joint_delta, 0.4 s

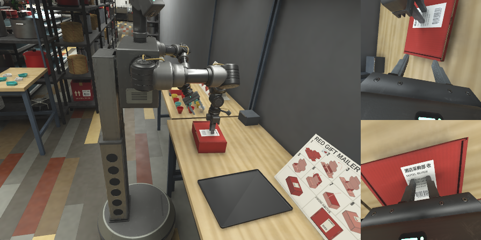R joints 90 -6 -123 85 -58 2 4, 478 5 95, 1 0 -100, -3 -100 0, 28. L joints 82 47 -125 136 -15 -51 40, 420 164 155, 49 -41 -77, -83 4 -55, 59. Torso joints 836. Base. Camera 77 -1100 787, 15 86 -48, 99 -14 6

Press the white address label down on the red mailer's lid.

R490501503547497467537500 L651555522448240758704500 B500500500
